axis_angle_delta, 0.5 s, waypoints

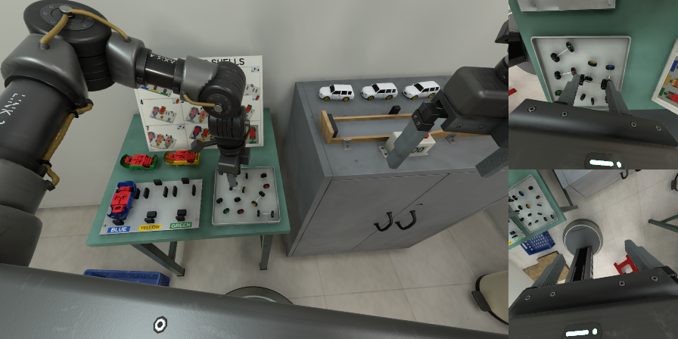R 332 -222 383, 0 0 -100, 0 -100 0, 110. L 477 109 84, 1 0 -100, 100 -6 1, 48. Camera 122 8 619, 58 7 -81, 12 -99 0

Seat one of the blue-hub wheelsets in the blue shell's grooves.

right position: 0.0 0.1 0.0; rotation: -0.99 -0.16 0.04 0.1
left position: -5.5 13.4 0.2; rotation: 0.00 0.01 -1.00 32.4; gripper: 4.5
